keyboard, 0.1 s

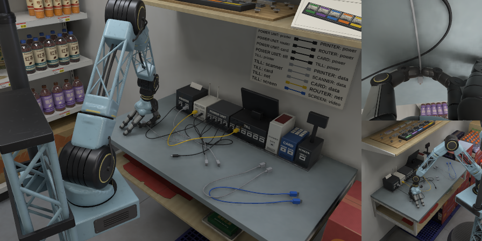R -165 847 1442, -9 99 15, -87 0 -50, 0, tips 0 -15 157, 30 124 157, 0 8 160, -30 120 161. Base. Camera 851, 1 49 87, 100 -2 0

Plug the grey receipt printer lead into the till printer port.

> x1 ring 0 -3 2
